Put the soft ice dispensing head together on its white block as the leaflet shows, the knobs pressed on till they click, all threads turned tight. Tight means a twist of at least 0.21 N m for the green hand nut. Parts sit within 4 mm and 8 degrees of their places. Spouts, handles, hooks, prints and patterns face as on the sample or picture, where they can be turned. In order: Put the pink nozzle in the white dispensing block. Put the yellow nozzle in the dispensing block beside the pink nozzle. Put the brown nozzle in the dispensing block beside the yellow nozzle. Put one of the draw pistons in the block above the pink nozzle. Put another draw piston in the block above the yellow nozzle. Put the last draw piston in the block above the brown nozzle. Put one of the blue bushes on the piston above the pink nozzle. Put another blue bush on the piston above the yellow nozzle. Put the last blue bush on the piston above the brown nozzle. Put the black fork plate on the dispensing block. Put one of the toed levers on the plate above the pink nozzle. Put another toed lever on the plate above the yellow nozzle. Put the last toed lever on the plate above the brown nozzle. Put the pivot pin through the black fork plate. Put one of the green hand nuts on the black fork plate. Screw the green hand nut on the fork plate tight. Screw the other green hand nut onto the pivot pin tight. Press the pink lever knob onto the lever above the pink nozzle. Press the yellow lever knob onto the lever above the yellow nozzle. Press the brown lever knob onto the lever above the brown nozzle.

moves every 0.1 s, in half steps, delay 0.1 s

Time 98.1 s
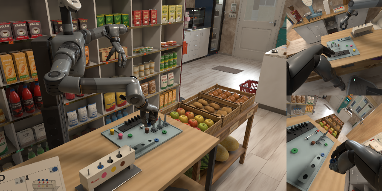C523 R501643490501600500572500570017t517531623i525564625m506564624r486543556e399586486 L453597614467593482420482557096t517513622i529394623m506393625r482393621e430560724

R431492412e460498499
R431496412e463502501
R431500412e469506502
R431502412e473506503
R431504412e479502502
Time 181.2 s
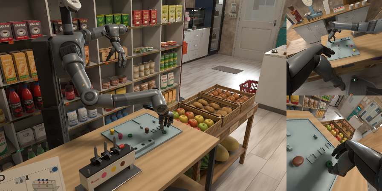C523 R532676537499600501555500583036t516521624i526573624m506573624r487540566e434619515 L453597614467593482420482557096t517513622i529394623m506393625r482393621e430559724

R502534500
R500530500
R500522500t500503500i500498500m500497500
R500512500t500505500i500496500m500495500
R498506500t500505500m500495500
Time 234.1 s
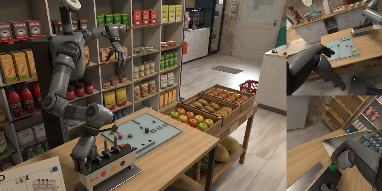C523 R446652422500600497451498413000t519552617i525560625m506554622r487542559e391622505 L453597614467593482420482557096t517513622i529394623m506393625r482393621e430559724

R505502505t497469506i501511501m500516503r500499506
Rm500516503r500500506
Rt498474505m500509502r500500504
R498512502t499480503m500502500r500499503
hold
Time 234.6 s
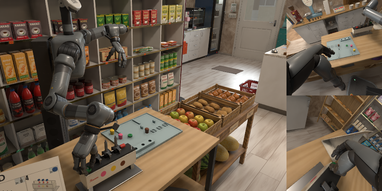C523 R446652423501600498451498413033t516521623i526570626m506570625r487541566e391622505 L453597615467593482420482557096t517513622i529394623m506393625r482393621e430559724

R500500500t500500501 L501500496
R501488506t501506500i500499499
R502480509502498500500t501507500
R501478504
R502482500
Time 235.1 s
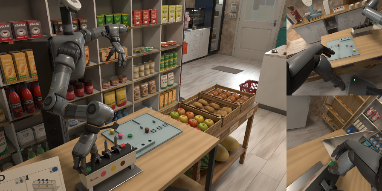C523 R446649424500600499452499412030t517523623i526569625m506570624r487540567e391621505 L453597614467593482420482557096t517513622i529394623m506393625r482393621e430559724

R502492500 L500500500
R502498500
hold
hold
R500500502500484502500t500498500i500503500m500503500
R500500502500468502500
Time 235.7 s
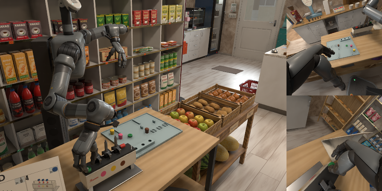C523 R447648424500600499456499410030t517523623i526570625m506570624r487540567e390621505 L453597614467593482420482557096t517513622i529394623m506393625r482393621e430559724

R498500502500464500500t500498500m500502500
R496498501500464498500
R498498502500462500500
R500500502500462500500e459490503
R500500502498464500500
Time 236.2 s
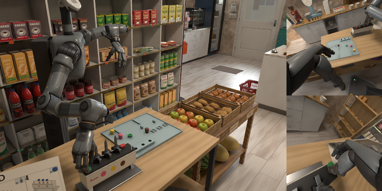C523 R446648424500600499486499401034t517522623i526572625m506572624r487540567e380620506 L453597614467593482420482557096t517513622i529394623m506393625r482393621e430559724

R498500502500464498500
R498500502500464498500
R498500502500464500500
R498498502500464500500
R500498502500464500500
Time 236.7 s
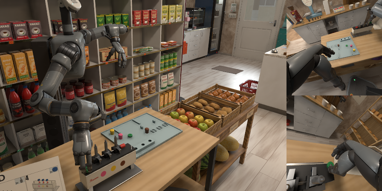C523 R446648425500600499520499402034t517522623i526572625m506572624r487540567e372617507 L453597614467593482420482557096t517513622i529394623m506393625r482393621e430559724

R500500500500464500500
R498500500500462498500
R498500502500462498500
R498500502500464500500e477478494
R498498502498464500500
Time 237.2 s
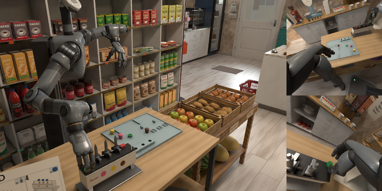C523 R446648425501600499553499415034t517522623i526572625m506572624r487540567e366613506 L453597614467593482420482557096t517513622i529394623m506393625r482393621e430559724

R500498502500464500500
R500500502500464500500
R498500500500464500500
R498500502500464498500
R500500502500462500500
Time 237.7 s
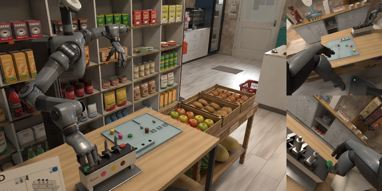C523 R446648425500600499578499437034t517522623i526572625m506572624r487540567e364608504 L453597614467593482420482557096t517513622i529394623m506393625r482393621e430559724

R500500502500462500500
R498500502500464500500
R498500502500464500500
R498498500500462500500
R500498500500462500500
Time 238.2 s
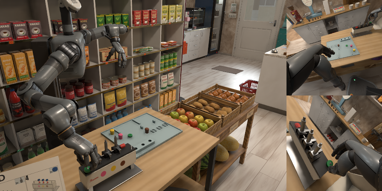C523 R445648426501600499596499471034t517522623i526572625m506572624r487540567e366604500 L453597614467593482420482557096t517513622i529394623m506393625r482393621e430559724

R500500502500464500500
R500500502500464500500
R498500502500464500500
R500498502500462500500
R500498502500466500500
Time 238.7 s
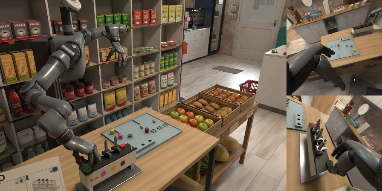C523 R445648426501600500600499502034t517522623i526572625m506572624r487540567e372601496 L453597614467593482420482557096t517513622i529394623m506393625r482393621e430559724

R500498500500480500500
hold
hold
hold
hold
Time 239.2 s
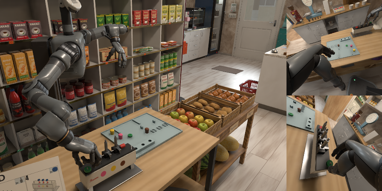C523 R445648426501600500599499515034t517522623i526572625m506572624r487540567e375600494 L453597614467593482420482557096t517513622i529394623m506393625r482393621e430559724

hold
R498502500
R498502500
hold
R500500500
hold
R500500500500498502500
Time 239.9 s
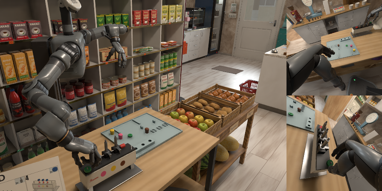C523 R445648426501600500599499515034t517522623i526572625m506572624r487540567e375600494 L453597614467593482420482557096t517513622i529394623m506393625r482393621e430559724

R500506500
R500514500500500500500
R500516500
R500516500
R498516500
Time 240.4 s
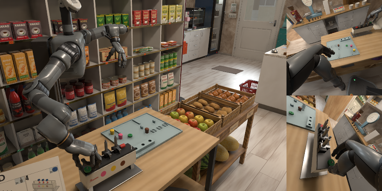C523 R445651426500600500599500515034t517522623i526572625m506572624r487540567e376601494 L453597614467593482420482557096t517513622i529394623m506393625r482393621e430559724

R498516502
R500510502
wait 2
Rt500503500i500497500m500497500
Rt500505500i500495500m500495500
Rt500505500m500495500
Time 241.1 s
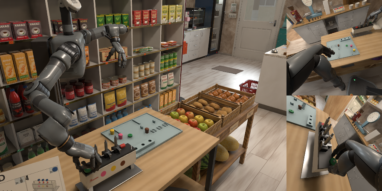C523 R445654426500600500599500515031t517523624i526571625m506571624r487540567e376602495 L453597614467593482420482557096t517513622i529394623m506393625r482393621e430559724

Rt500504500i500495500m500495500
Rt500499500i500495500m500495500
Ri500495500m500495500
Rt500505499i500498499m500499499
Rt501515496i500495498m500496497r500500498
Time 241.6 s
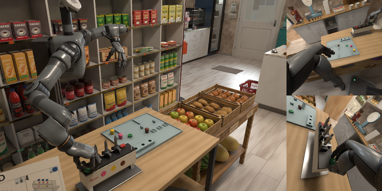C523 R445654426500600500599500515023t517524624i525565625m506564625r487540567e376602495 L453597614467593482420482557096t517513622i529394623m506393625r482393621e430559724

Rt502523493i499492497m500492496r500500497
Rt502524493i499490497m500491496r500500497
Rt502522493m500490496r500500497
Ri499489496r500500497
Rr500500497
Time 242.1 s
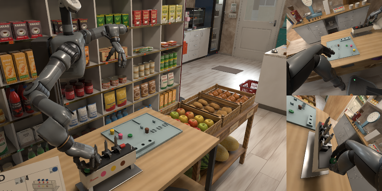C523 R444654426500600500599500515020t517529623i525565624m506564624r487540563e376602495 L453597614467593482420482557096t517513622i529394623m506393625r482393621e430559724

Ri499489497r500500497
hold
Rr500501497
hold
hold
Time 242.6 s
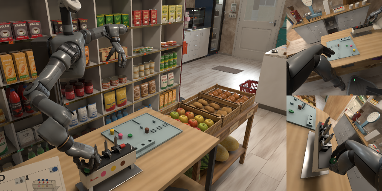C523 R444654426500600500599500515020t517528623i525565624m506564624r487541558e376602495 L453597614467593482420482557096t517513622i529394623m506393625r482393621e430559724

Rr500501499
R500498500500506500500t503532487i499483494m500485494e492494501
R500498500500520500500t505540480i498478491m500481491r500501500
R500498500500528500500t505541480m500481491r500501500
R500498500500530500500t506542479i498477491m500479490
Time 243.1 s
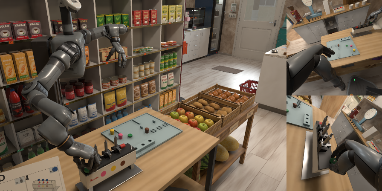C523 R444654426500600500600500503018t516529623i525564624m506564624r486542557e372602496 L453597614467593482420482557096t517513622i529394623m506393625r482393621e430559724

R500498498500532500500
R500500498500532500500
R500500498498532500500
R501500496500534500500t512542479i498480492
R499500496500534500500
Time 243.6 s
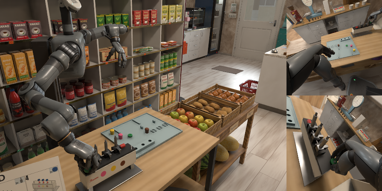C523 R445654427500600500596500474017t510529623i525561624m506564624r486543557e366604500 L453597614467593482420482557096t517513622i529394623m506393625r482393621e430559724

R499500496500534500500t515543478
R499500496500528500500
R497500495500520500500
R500500500500496500500t518543478m500478489
hold
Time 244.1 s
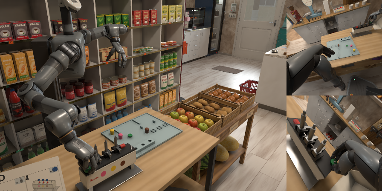C523 R445654427501600500591499459017t509529622i525561624m506564624r486543557e364606502 L453597614467593482420482557096t517513622i529394623m506393625r482393621e430559724

R498500498
Rt518543477
hold
Rt515534486i499486494m500483492
R498500498t505512497i500495498m500494498
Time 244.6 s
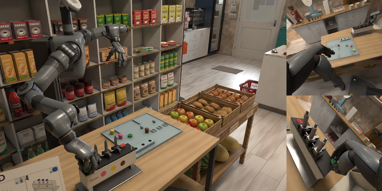C523 R445654427501600500592500461018t511529623i525562624m506565624r486543557e364605502 L453597614467593482420482557096t517513622i529394623m506393625r482393621e430559724

R497500495t499500500i500501500m500501500
Rt499499500
Rt500499500i500501500m500501500
R495502495t500499500i500502500m500502500
R495498495t502495500i501505500m500505500r500499501
R496478497t504490500i501512500m500510500r500499505
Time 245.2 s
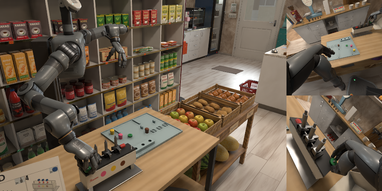C523 R444654426500600500592500460026t510525623i525567624m506568625r486543557e364605502 L453597614467593482420482557096t517513622i529394623m506393625r482393621e430559724

R500454502t505492501i501513500r500498506
R503430515t504496500i501507500m500504500r500498506
R511416530t503502500i500498500m500498500r500499505
R521424555500502500500
R527440576r500500502e483506513 L500500502
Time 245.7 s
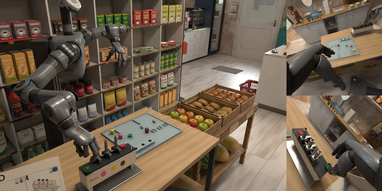C523 R447636432501600500591499459038t516519623i526575624m506574625r487540566e360601502 L453597614467593482420482557096t517513622i529394623m506393625r482393621e430559724

R530460591502502502500e492528521
R533474596
R535488598502502500500
R535496600
R534504602
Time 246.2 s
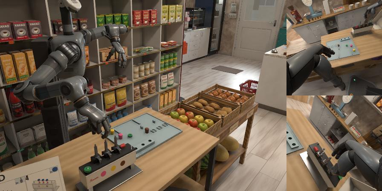C523 R456630458500600500591500458037t516520623i526574624m506573625r487540566e357606507 L453597614467593482420482557096t517513622i529394623m506393625r482393621e430559724

R534508602502502500500
R535514598
R535520596500502500500
R535524598
R533528596502502502500
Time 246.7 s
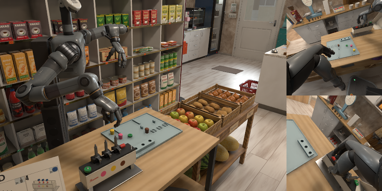C523 R466634485500600500590500456037t516520623i526574624m506573625r487540566e358611510 L453597614467593482420482557096t517513622i529394623m506393625r482393621e430559724

R533534596
R532538593
R532544589500502500500
R531550587
R530556583502502500500
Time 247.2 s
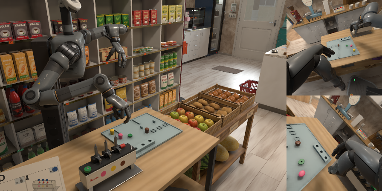C523 R474645509499600500589501454037t516520623i526574624m506573625r487540566e366617511 L453597614467593482420482557096t517513622i529394623m506393625r482393621e430559724

R528564578
R526574570e528528515
R520578559500502500500e521524518
R515574541e515522519
R509566526
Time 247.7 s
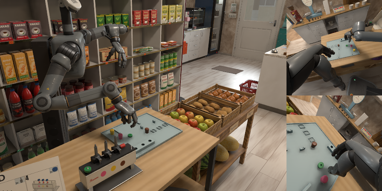C523 R481665527498600500588501453037t516520623i526574624m506573625r487540566e373625515 L453597614467593482420482557096t517513622i529394623m506393625r482393621e430559724

R504554513
R501538506
R500520502
hold
hold
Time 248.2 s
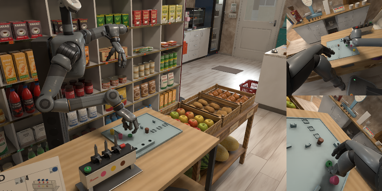C523 R481673529499600501588501453037t516520623i526574624m506573625r487540566e373627517 L453597614467593482420482557096t517513622i529394623m506393625r482393621e430559724

hold
hold
hold
R500498500
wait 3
R500512498
R501524496
R500530498
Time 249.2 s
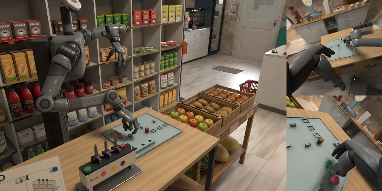C523 R481676528498600501588502453037t516520623i526574624m506573625r487540566e373627518 L453597614467593482420482557096t517513622i529394623m506393625r482393621e430559724

R500532500
R500528500
R500520500t501502500i500498500m500497500
R500512500t501504500i500496500m500495500
R500506500t500504500i500496500m500495500
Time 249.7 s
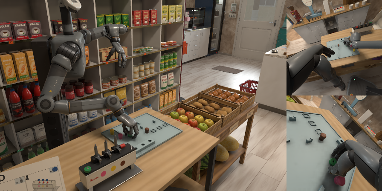C523 R481682528499600501588501453033t517522623i526572624m506570625r487540566e373628519 L453597614467593482420482557096t517513622i529394623m506393625r482393621e430559724

Rt500504500i500496500m500495500
Rt500503500i500496500m500495500
Rt500503500i500496500m500495500
Rt500503500i500495500m500495500
Rt500499500i500495500m500501500
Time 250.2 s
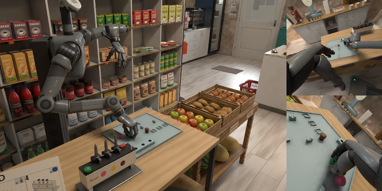C523 R482682528499600500588501453023t517525624i525565625m506564625r487540566e373628519 L453597614467593482420482557096t517513622i529394623m506393625r482393621e430559724

Ri500495500m500501500
Rt500508498i500498499m500496498
Rt501516496i500495498m500492497r500500497
Rt502522494i499493497m500490496
Rt502519495i499491498r500500497
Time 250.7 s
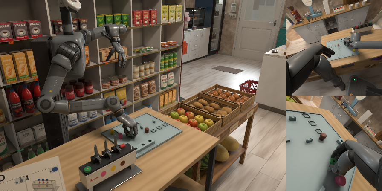C523 R481682528499600501588501453020t517528623i525564624m506563624r487540564e372628519 L453597614467593482420482557096t517513622i529394623m506393625r482393621e430559724

Ri499491497r500500497
Rr500500497
Rr500500497
R500498500
R500478498r500501497
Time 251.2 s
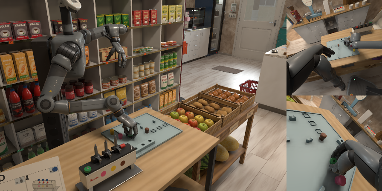C523 R481682528498600501588502453020t517528623i525564624m506563624r487540560e372628519 L453597614467593482420482557096t517513622i529394623m506393625r482393621e430559724

R501454494e501488482
R501430482500502500500
R503416464500506500500r500501499
R504418446500508500500
R504426432500508500500
